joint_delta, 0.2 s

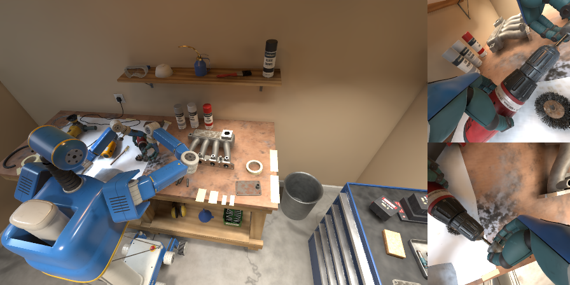R joints 61 49 -50 105 97 -97 125, 469 -56 93, -47 67 -58, 23 -54 -81, 23, tips 16 27 124, 20 65 125, 4 65 125. L joints 45 25 -22 91 56 -84 -12, 618 54 49, -4 -3 -100, -60 80 0, 56, tips 15 -12 125, 21 -82 125, 4 -84 126. Torso joints 599. Base. Camera -309 -722 1064, 69 18 -70, 19 -98 -7

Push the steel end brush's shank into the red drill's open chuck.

R502498499496499500498485t501520494i500487496m500495498 L503501500502500496505485t502480497i500513498m501506499 B500500500
